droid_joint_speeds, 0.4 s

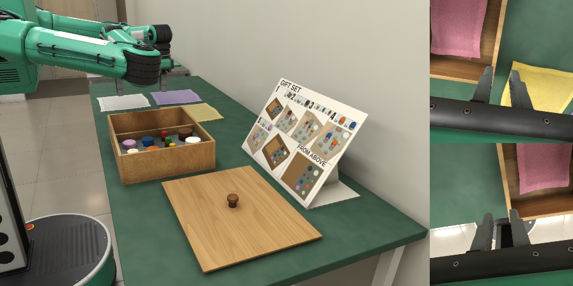R joints 79 27 -84 126 -98 96 -82, 403 -45 191, 0 1 -100, 0 -100 -1, 24. L joints 79 11 -80 88 -102 98 76, 573 -45 191, 0 1 -100, -1 100 1, 24. Torso joints 673. Base. Camera 287 -1315 544, 34 84 -42, 93 -37 1

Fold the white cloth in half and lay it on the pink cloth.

[0.00, 0.02, 0.00, 0.01, 0.00, -0.01, -0.01, 0.78, 0.00, -0.01, 0.00, -0.01, 0.00, 0.00, 0.00, 0.78, 0.000, -0.027, 0.282, -0.002]
